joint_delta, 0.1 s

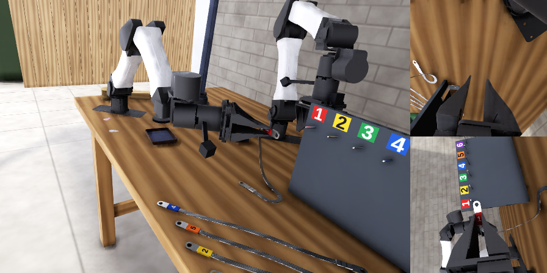R joints 44 46 88 -43 36 -93, 436 227 161, -16 99 -1, 4 0 -100, 12. L joints -21 -18 122 71 89 15, 226 349 110, 10 2 -99, -58 82 -4, 32. Camera 966 189 367, -90 -14 -41, -20 98 9

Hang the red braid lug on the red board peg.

R493560435431448504497 L500500500500500500499
